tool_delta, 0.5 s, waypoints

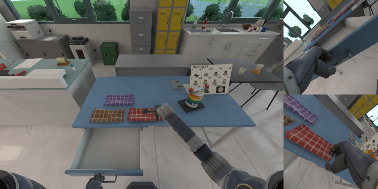R 105 637 430, 0 100 0, 1 0 100, 33, tips 15 23 124, 21 71 125, 4 71 125, -12 72 121, -27 73 110. L -241 820 72, 0 95 32, 1 32 -95, 26, tips 15 -27 124, 21 -68 125, 3 -68 124, -12 -68 121, -28 -70 109. Base. Head 0 44. Camera 1563, 0 70 72, 100 0 0

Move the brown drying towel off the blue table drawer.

R506501503501500500503t500498500i500502500m500501500r500501500l500502500 L509444432491500500506t500504500i500497500m501497501r500496500l500497500 B500500500
